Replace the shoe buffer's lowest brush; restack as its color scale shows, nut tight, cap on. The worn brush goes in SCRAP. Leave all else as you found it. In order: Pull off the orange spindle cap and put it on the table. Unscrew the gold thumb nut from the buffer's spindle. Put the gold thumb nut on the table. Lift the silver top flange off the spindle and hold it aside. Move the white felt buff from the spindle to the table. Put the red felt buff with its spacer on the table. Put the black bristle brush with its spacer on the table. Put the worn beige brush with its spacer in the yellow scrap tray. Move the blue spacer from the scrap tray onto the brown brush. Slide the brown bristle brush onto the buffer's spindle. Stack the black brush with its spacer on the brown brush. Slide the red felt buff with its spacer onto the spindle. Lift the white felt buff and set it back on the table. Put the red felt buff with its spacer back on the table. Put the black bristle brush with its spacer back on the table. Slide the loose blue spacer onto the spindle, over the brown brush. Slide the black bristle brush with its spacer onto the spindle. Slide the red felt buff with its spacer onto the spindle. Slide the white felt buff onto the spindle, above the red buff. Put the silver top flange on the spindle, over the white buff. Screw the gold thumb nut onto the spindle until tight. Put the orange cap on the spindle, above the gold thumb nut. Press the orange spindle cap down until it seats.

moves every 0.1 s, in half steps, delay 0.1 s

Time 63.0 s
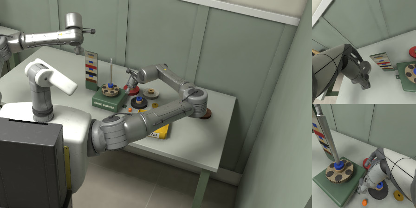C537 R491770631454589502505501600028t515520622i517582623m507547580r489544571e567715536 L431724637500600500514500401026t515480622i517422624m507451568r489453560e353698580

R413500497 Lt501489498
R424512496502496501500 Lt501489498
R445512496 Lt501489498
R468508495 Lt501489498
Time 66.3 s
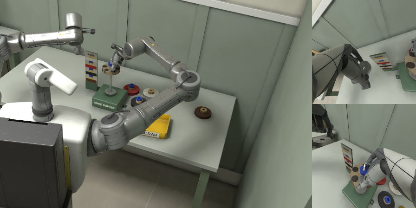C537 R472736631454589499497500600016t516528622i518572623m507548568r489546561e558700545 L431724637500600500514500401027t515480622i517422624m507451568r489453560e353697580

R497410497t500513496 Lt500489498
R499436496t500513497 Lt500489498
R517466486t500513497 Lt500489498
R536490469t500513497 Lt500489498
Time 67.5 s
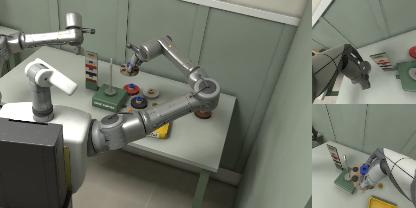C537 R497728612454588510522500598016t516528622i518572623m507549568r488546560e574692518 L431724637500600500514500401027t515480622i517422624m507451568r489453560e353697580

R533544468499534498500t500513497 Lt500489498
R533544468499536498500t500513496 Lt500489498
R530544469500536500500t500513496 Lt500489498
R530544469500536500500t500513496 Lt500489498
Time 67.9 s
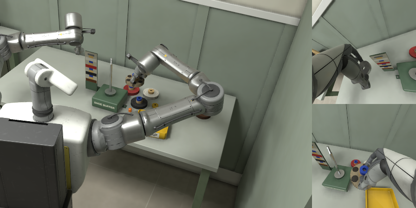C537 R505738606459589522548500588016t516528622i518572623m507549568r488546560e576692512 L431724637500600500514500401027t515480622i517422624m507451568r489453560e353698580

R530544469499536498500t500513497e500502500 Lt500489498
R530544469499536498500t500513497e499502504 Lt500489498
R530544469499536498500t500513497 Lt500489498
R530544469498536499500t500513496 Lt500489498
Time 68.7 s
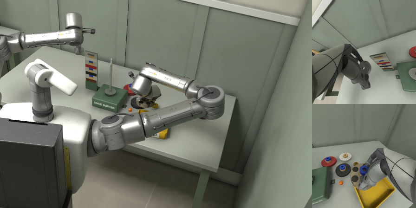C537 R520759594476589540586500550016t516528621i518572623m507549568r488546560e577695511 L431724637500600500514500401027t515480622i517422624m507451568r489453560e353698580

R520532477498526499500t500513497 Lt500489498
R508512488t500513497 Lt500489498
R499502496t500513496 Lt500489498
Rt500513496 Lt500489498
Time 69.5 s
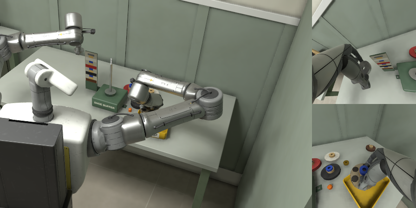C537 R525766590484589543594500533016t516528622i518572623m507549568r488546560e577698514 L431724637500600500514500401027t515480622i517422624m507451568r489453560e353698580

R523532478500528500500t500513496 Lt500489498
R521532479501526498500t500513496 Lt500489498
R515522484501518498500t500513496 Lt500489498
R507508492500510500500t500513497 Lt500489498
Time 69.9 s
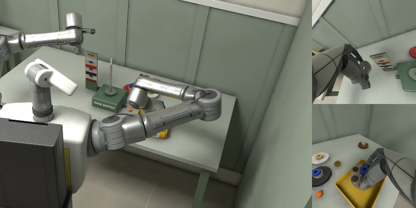C537 R529773586492589545599500517016t516528621i518572623m507549568r488546560e576702516 L431724637500600500514500401027t515480622i517422624m507451568r489453560e353698580

R501500496t500513497 Lt500489498
Rt499513497 Lt500489498
Rt499513496 Lt500489498
R497502497t499513496 Lt500489498
R494516498t499513496 Lt500489498
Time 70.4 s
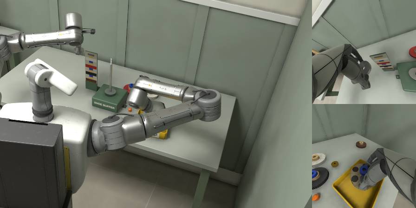C537 R530774586493589545599500514016t516528622i518572623m507549568r488546560e576703517 L431724637500600500514500401027t515480622i517422624m507451568r489453560e353698580

R494534498t499513497 Lt500489498
R496550499t499513497 Lt500489498
R497558497t499513497e494532521 Lt500489498
R497548497t499513496e494522519 Lt500489498
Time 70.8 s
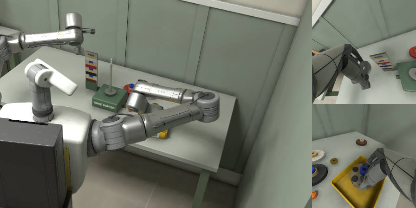C537 R530781586493589545599500514016t516528622i518572623m507549568r488546560e576707519 L431724637500600500514500401027t515480622i517422624m507451568r489453560e353698580

R499530498t499513496e497516511 Lt500489498
R499514498t499513496 Lt500489498
Rt499513497 Lt500489498
Rt499513497 Lt500489498
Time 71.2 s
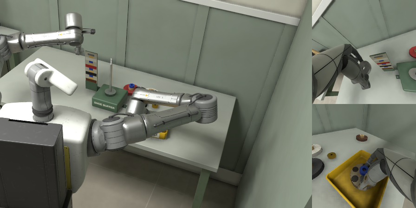C537 R530789586493589545599500514016t516528621i518572623m507549568r488546560e575711522 L431725637500600500514500401027t515480622i517422624m507451568r489453560e353698580

Rt499513497 Lt500489498
Rt500509498i502491497 Lt500489498
Rt500503499i501497499 Lt500489498
R499498498t500499500i500501500 Lt500489498
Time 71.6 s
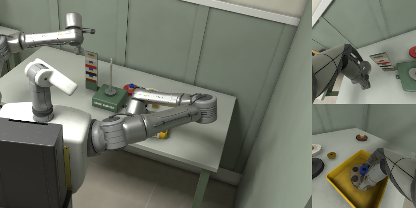C537 R530789586493589545599500514016t516528622i518572623m507549568r488546560e575711522 L431724637500600500514500401027t515480622i517422624m507451568r489453560e353698580

Lt500489498
Rt500499500i499501500 Lt500489498
R498498499 Lt500489498
R498494499t500497500i500503500 Lt500489498
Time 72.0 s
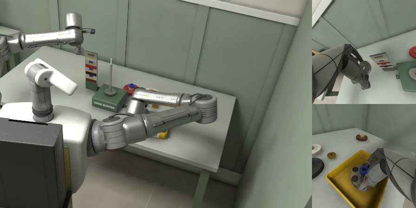C537 R530790586493589545599500514019t516526622i518573623m507549568r488546560e575711522 L431724637500600500514500401027t515480622i517422624m507451568r489453560e353698580

R499480498t499495500i499507500m500499504r500499503 Lt500489498
R499470498i499506500m500498507r500499506 Lt500489498
R498478499t500498500m500498508 Lt500489498
Rm500500507r501499506 Lt500489498
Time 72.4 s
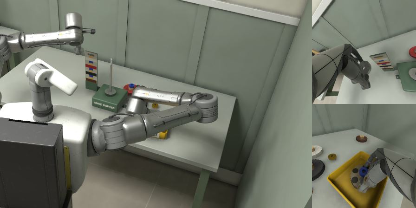C537 R530786586493589545599500514025t515522622i517579624m507547571r489545563e575709521 L431724637500600500514500401027t515480622i517422624m507451568r489453560e353698580

Rm500500505r501499505 Lt500489498
R499498498i500499500m500500504r500498504 Lt500489498
Rt500502500i500498500r500499503 Lt500489498
R499500498t501505500i501495500 Lt500489498
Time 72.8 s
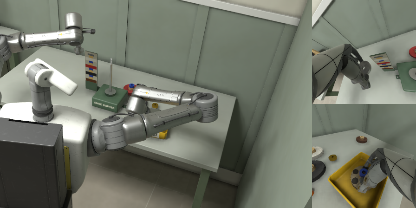C537 R530786586493589545599500514025t515522622i517580624m507547579r489544570e575708521 L431724638500600500514500401027t515480622i517422624m507451568r489453560e353698580

R498502499i501495500 Lt500489498
Rt501504500i501495500 Lt500489498
Rt500504500i500495500 Lt500489498
Rt500504500i500495500 Lt500489498
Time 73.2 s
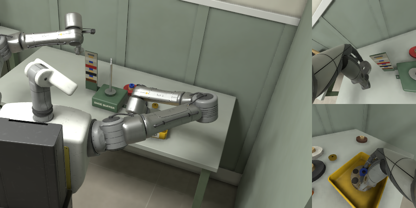C537 R530786586493589545599500514018t516526622i518575623m507547580r489543572e575709521 L431724637500600500514500401027t515480622i517422624m507451568r489453560e353698580

Rt500504500i500495500 Lt500489498
Rt501504500i501495500 Lt500489498
Rt500501500i500498499r500500499 Lt500489498
Rt500504499i501496498m500500498r500500497 Lt500489498
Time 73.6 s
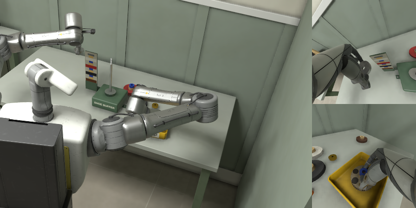C537 R530786586493589545599500514012t516529622i518570624m507547580r489543572e575709521 L431724637500600500514500401027t515480622i517422624m507451568r489453560e353698580

Rt500507498i501493497m500500496 Lt500489498
Rt500507498r500500497 Lt500489498
Rt500508498i501492497m500500496r500500497 Lt500489498
Rt500508498m500500497r500500497 Lt500489498
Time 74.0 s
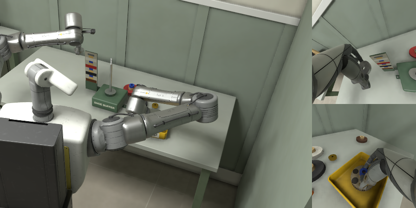C537 R530786586493589545599500514012t516530622i518569623m507547576r489543568e575709521 L431724637500600500514500401027t515480622i517422624m507451568r489453560e353698580

R499494498t500508498m500500497r500500497 Lt500489498
R500476500t500508498m500500497r500501497 Lt500489498
R509464505 Lt500489498
R531470516t500508498m500500497r500501497 Lt500489498
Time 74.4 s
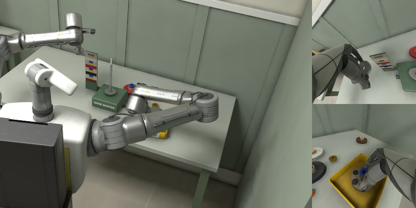C537 R530783586493589545599500514011t516530622i518569623m507547572r489544564e576708520 L431724637500600500514500401027t515480622i517422624m507451568r489453560e353698580

R553484526 Lt500489498
R567494533t500508498m500501497r500501498 Lt500489498
R573498536 Lt500489498
R574500537 Lt500489498
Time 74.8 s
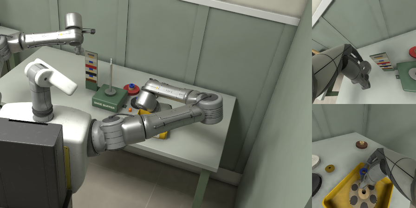C537 R542781593493589545599501514012t516530622i518569623m507547569r489545562e578704513 L431724637500600500514500401027t515480622i517422624m507451568r489453560e353698580

R574500537t500508498m500501499r500501499 Lt500489498
R576500538 Lt500489498
R574502537 Lt500489498
R574502537 Lt500489498
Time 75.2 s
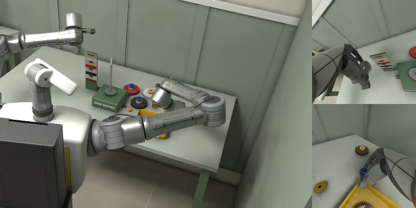C537 R559781601493589545599501514012t516530622i518569623m507548568r489546561e579702508 L431724637500600500514500401027t515480622i517422624m507451568r489453560e353698580

R574500537502498499500 Lt500489498
R574500537 Lt500489498
R573500536e496502513 Lt500489498
R573502536e494504519 Lt500489498
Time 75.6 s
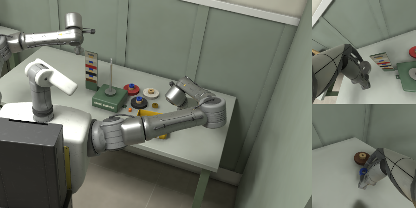C537 R576782610493589545599501515012t516530622i518569623m507548568r489546561e580703507 L431724637500600500514500401027t515480622i517422624m507451568r489453560e353698580

R573500536e496514520 Lt500489498
R574500537 Lt500489498
R571502536 Lt500489498
R560502530 Lt500489498
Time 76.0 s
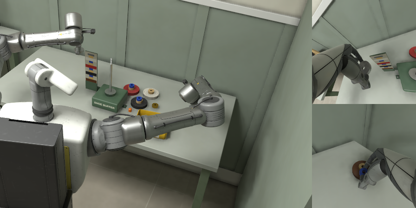C537 R593783618493589545599501515012t516530622i518569623m507548568r489546561e579705510 L431724637500600500514500401027t515480622i517422624m507451568r489453560e353697580

R542500521 Lt500489498
R520498510 Lt500489498
Lt500489498
Lt500489498
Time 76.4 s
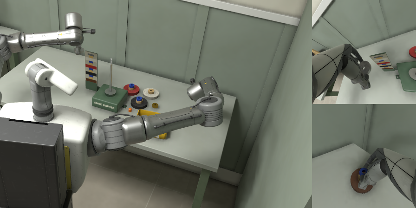C537 R601783622493589546599500515012t516530622i518569623m507548568r489546561e578707513 L431724637500600500514500401027t515480622i517422624m507451568r489453560e353698580

R497498497501500498500 Lt500489498
Lt500489498
Lt500489498
R498498499 Lt500489498
R496504499 Lt500489498
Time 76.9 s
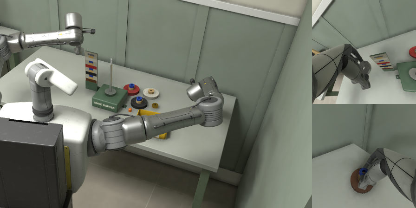C537 R601783622493589546599500515012t516530622i518569623m507548568r489546561e578707513 L431724637500600500514500401027t515480622i517422624m507451568r489453560e353697580

R494512498 Lt500489498
R494514498 Lt500489498
R496510499 Lt500489498
Lt500489498
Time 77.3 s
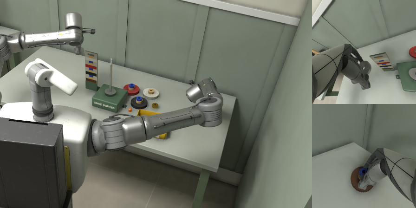C537 R600786622493589546599500515012t516530622i518569623m507548568r489546561e578709514 L431724637500600500514500401027t515480622i517422624m507451568r489453560e353697580

R499498498 Lt500489498
Lt500489498
Lt500489498
Lt500489498
Rt501508498i501493498 Lt500489498
Rt500504499i500497499 Lt500489498
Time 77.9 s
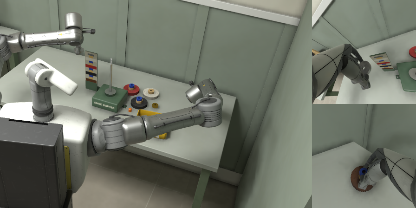C537 R600787623493589546599500515012t516530622i518569623m507548568r489546561e578709514 L431724637500600500514500401027t515480622i517422624m507451568r489453560e353697580

R496498499t500499500i500499500 Lt500489498
Ri500501500 Lt500489498
R499498498t500499500 Lt500489498
Rt500499500i500501500 Lt500489498
Rt500498500i500501500 Lt500489498
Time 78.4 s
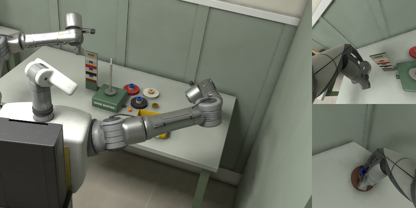C537 R600787623493589546599500515015t516529622i518571624m507548568r489546561e578709515 L431724637500600500514500401027t515480622i517422624m507451568r489453560e353697580

R498504499t499494500i499506499m500500501r500499501 Lt500489498
R498514499500502500500t499492500i499509499m500499506r500498505 Lt500489498
R496516499t498490502i499510500m500498508r500497507 Lt500489498
R496516499t498489503m500498508r500498507 Lt500489498
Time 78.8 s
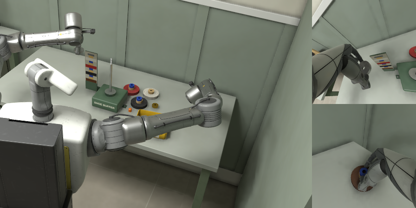C537 R600788623494589546599500514020t516526620i517578623m507548571r489545563e578710515 L431724637500600500514500401027t515480622i517422624m507451568r489453560e353697580

Rt497487504m500500506r500499506 Lt500489498
Rt497485504 Lt500489498
Rt498489504m499501503 Lt500489498
R495522496t500500503i500496500 Lt500489498
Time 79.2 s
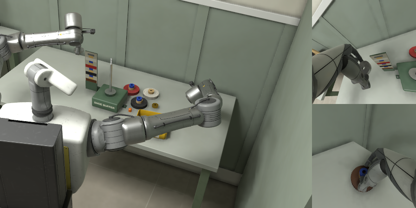C537 R601788623493588546599500514023t516525620i517582624m507547579r489543571e578710515 L431724637500600500514500401027t515480622i517422624m507451568r489453560e353698580

R493532496t500503502i500495500m500500501 Lt500489498
R495536496i500495500 Lt500489498
Rt500501503i501495500 Lt500489498
Rt500500504i501495500 Lt500489498
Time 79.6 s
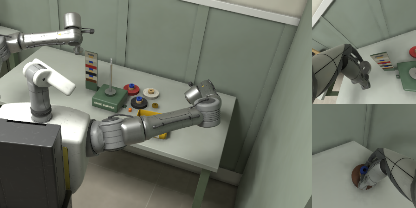C537 R599789623493588547599500514015t517531619i517578624m507547580r489543571e578711516 L430724637500600500514500401027t515480622i517422624m507451568r489453560e353698580

Ri500500499 Lt500489498
Ri500501500 Lt500489498
Rt500500504 Lt500489498
R504532499 Lt500489498
Lt500489498
Lt500489498
Lt500489498
Lt500489498
Lt500489498
Rt499498502i500497499 Lt500489498
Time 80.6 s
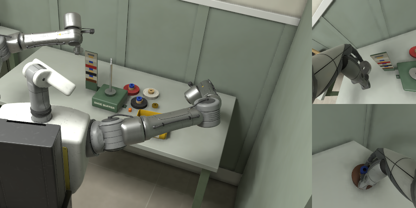C537 R599788623493588546599500514014t517532619i517577624m507547580r489543571e578711516 L430724637500600500514500401027t515480622i517422624m507451568r489453560e354698580

Rt499497502 Lt500489498
R506530500t499493503i499500500 Lt500489498
Rt498491503i499504500 Lt500489498
Rt498490503i499505500 Lt500489498
Rt498489503 Lt500489498
Rt498488504 Lt500489498
